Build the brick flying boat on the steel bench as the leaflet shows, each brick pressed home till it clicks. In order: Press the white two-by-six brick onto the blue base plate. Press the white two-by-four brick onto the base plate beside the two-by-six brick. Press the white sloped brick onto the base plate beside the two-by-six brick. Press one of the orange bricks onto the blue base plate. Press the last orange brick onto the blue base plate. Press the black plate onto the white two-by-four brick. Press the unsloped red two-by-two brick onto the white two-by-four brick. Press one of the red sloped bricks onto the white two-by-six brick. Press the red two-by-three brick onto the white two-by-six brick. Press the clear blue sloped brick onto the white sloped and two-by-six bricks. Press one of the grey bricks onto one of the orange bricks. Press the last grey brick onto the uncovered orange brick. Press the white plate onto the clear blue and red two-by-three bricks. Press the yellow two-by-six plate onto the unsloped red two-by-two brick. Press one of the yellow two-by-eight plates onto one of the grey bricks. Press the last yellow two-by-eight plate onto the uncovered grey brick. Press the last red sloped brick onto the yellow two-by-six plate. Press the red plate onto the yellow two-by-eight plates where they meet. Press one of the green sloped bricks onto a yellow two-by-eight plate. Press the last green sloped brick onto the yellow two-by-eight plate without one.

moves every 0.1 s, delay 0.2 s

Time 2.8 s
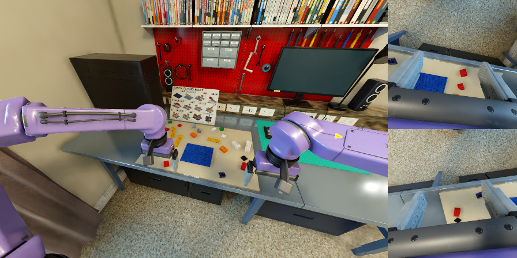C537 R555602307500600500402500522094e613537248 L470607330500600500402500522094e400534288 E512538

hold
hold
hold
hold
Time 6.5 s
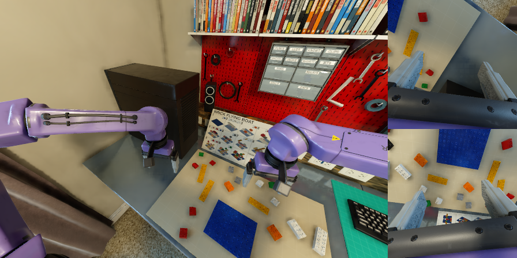C537 R554604307500600500402500522094e613538247 L470609329500600499402500522094e400534287 E512538

B505500497
B501500486
B500500468
R502500499 B500500451
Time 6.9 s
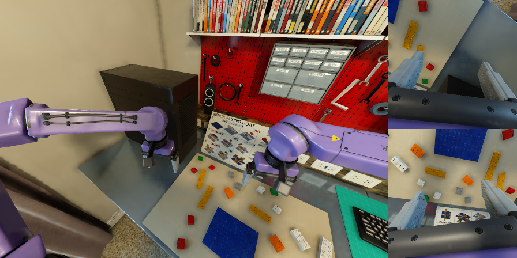C537 R554604307500600500402500522094e613538248 L470609329500600499402500522094e400534287 E512538

L504500501 B500500439
L504500501 B500500435
B500500437
R500499498 B500500447
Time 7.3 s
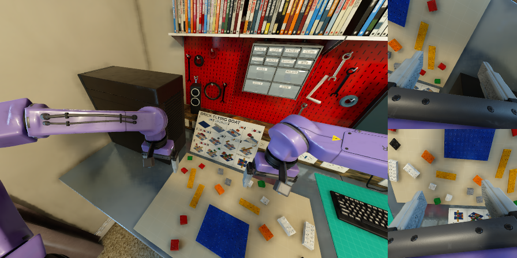C537 R555604307500600500402500522094e614538248 L470609329500600500402500522094e400534288 E512538

B500500461
R498499500 B500500480
L497501501
R497500502
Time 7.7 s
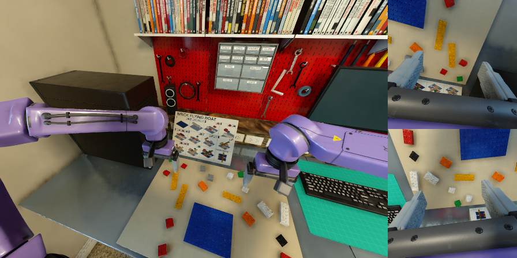C537 R555604307500600500402500522094e613538248 L470609330500600500402500522094e400534288 E512538

R498500501
hold
hold
hold
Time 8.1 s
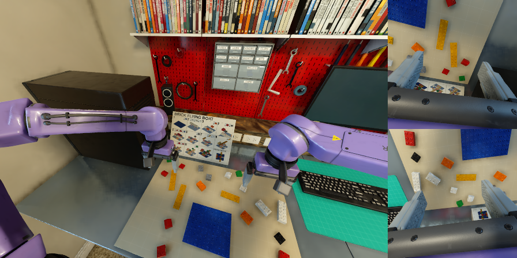C537 R555604307500600500402500522094e614538248 L470609329500600500402500522094e400534288 E512538

hold
hold
hold
E493512
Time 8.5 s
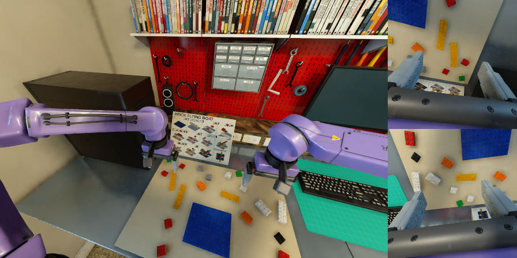C537 R554604307500600500402500522094e613538249 L470609330500600500402500522094e400534288 E512538

E479539
E463570
E452590
E453587
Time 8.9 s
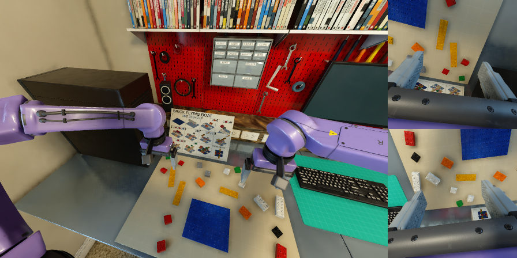C540 R553603309500600500402500519094e613537252 L468608329500600500402500519094e399533286 E511540

E466563
hold
hold
hold
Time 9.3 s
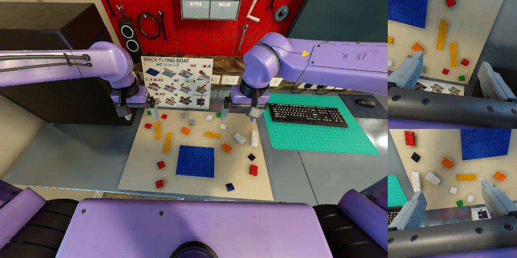C560 R537597321500600500400500500094e607531276 L450602325500600500400500501094e390527270 E500560

hold
hold
hold
R506508502500501500500
R513517505500502500500
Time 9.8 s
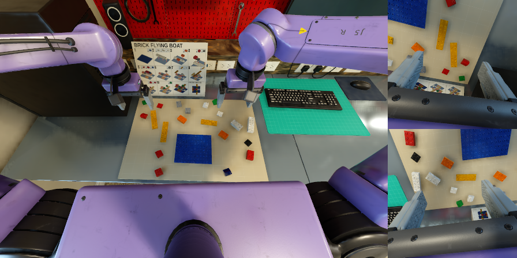C563 R535596323500600500400500498094e606530280 L448601325500600500400500498094e389526268 E499563

R523531509500504500500
R530541512500505500460
R536549514500506500460
R539552516500506500460
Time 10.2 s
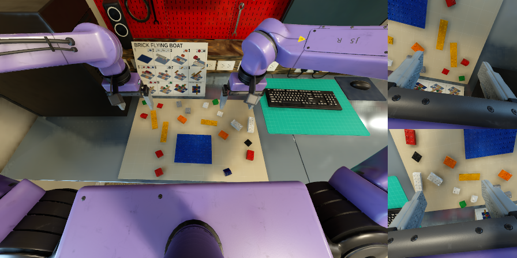C563 R539602325500600500400500500094e608532280 L448601325500600500400500498094e390526268 E499563

R540554516500506500486
R540554516500506499500
R540554516500506499500
R540554516501506499500
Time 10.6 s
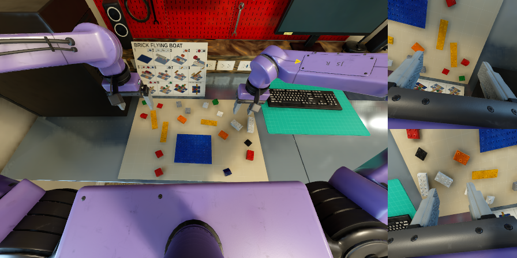C563 R551619330499600500400499507048e614540280 L448601325500600500400500498094e389526268 E499563

R540555515501506500500
R540555515501506500500
R540554515500506500500
R539553515500506499500
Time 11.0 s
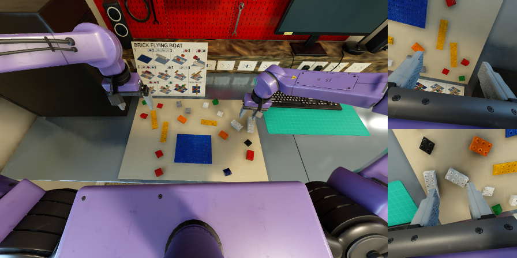C563 R564636335500600500401500514048e618548280 L448601325500600500400500498094e389526267 E499563

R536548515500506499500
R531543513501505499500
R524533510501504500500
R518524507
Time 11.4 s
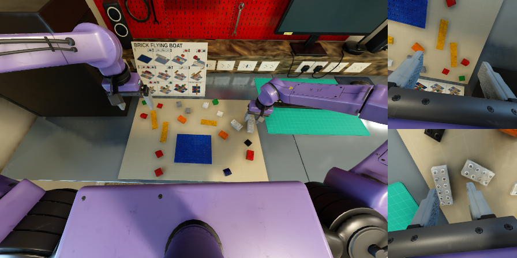C563 R576653340500600499402500520048e619555282 L448601325500600500400500498094e389526267 E499563

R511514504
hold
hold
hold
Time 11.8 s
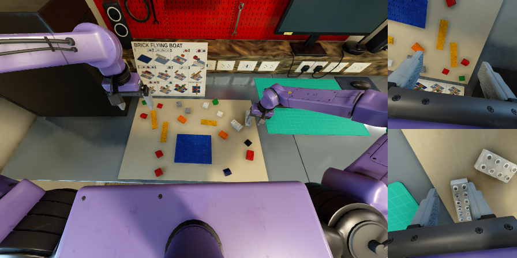C563 R582661342500600500403500523048e619560283 L448601325500600500400500498094e389526268 E499563

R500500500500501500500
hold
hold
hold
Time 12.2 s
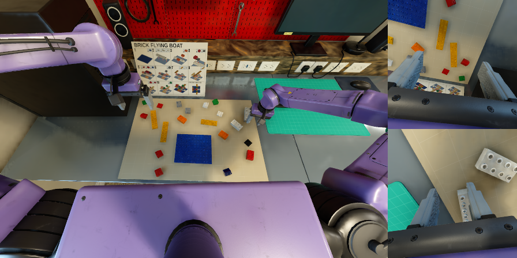C563 R582661342500600500403500523048e619560283 L448601325500600500400500498094e389526268 E499563

R500492500
R499483500
R499469500
R499460500
R500456500
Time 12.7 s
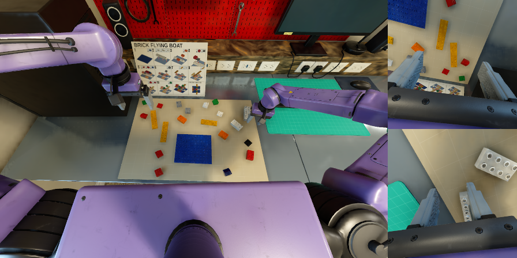C563 R582659342500600500403500524048e620559282 L448601325500600500400500498094e389526267 E499563

R500459500500500500509
R500468499
R500477500
R500486500
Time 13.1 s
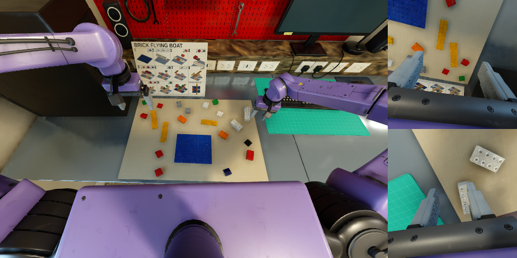C563 R582646343500600500403500524057e622555278 L448601325500600500400500498094e389526268 E499563

R500493500
hold
hold
hold
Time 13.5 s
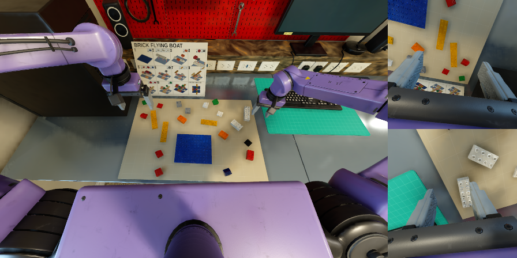C563 R582640342500600500403500524057e622553276 L448601325500600500400500498094e389526268 E499563

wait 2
R499508507500499500500
R498517516500499500491
R497530528
R496539537500499500500
R495543540500498500500
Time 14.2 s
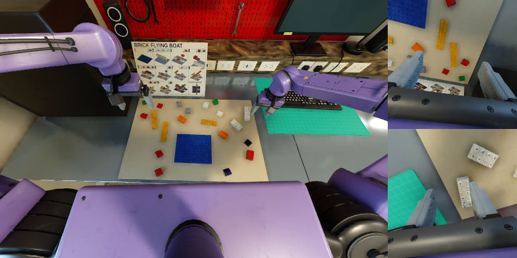C563 R582642344500600500403500523055e621553278 L448601325500600500400500498094e389526268 E499563

R495541538
R496533530
R497524522501499500500
R498514513
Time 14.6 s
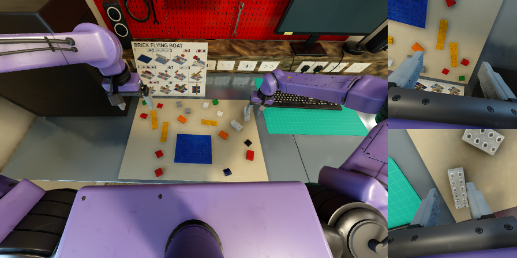C563 R581655356500600499402500522048e613558291 L448601325500600500400500498094e389526267 E499563

hold
hold
R500500501
hold
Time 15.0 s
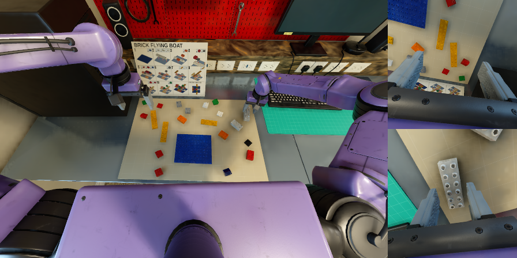C563 R580661361500600499402500521048e608562296 L448601325500600500400500498094e389526268 E499563

hold
R500506500
R500513500
R500518499
R500519499
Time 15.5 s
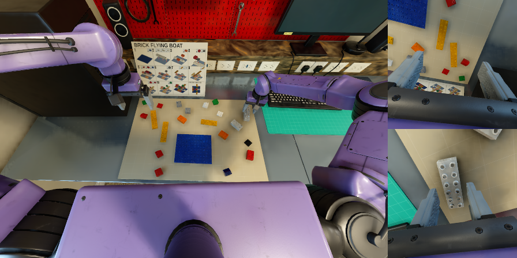C563 R580662362500600500402500521048e608562296 L448601325500600500400500498094e389526268 E499563

R500515500
R500510500
hold
hold
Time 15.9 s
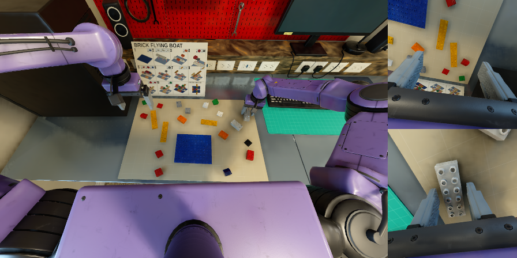C563 R580668362500600500402500521048e607565298 L448601325500600500400500498094e389526267 E499563

hold
R500500500500500500460
R500500500500500500460
R500500500500500500466
hold
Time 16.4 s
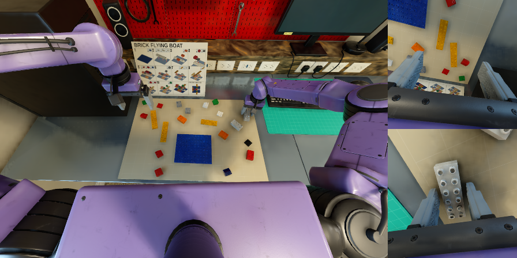C563 R580668362500600500402500521034e607566298 L448601325500600500400500498094e389526268 E499563

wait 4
R500490499
R499480498
R494471495500503500500
R486468490500508500500
